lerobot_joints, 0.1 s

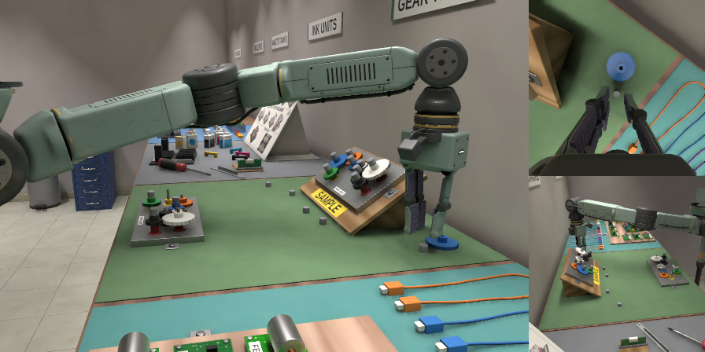R joints -24 103 90 58 78 97 116, 871 -62 870, -1 0 -100, 50 -87 0, 24. Torso joints 567. Base. Camera 484 -638 1102, 21 95 -23, 98 -21 0
{"j1.pos": -24.5, "j2.pos": 103.2, "j3.pos": 90.4, "j4.pos": 58.5, "j5.pos": 78.1, "j6.pos": 96.9, "j7.pos": 115.7, "grip.pos": 20, "t1.pos": 567.4, "forward.pos": 0.0, "left.pos": 0.0, "turn_left.pos": 0.0}

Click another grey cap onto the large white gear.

{"j1.pos": -24.7, "j2.pos": 102.9, "j3.pos": 90.5, "j4.pos": 59.0, "j5.pos": 78.3, "j6.pos": 96.5, "j7.pos": 115.4, "grip.pos": 20, "t1.pos": 567.3, "forward.pos": 0.0, "left.pos": 0.0, "turn_left.pos": 0.0}
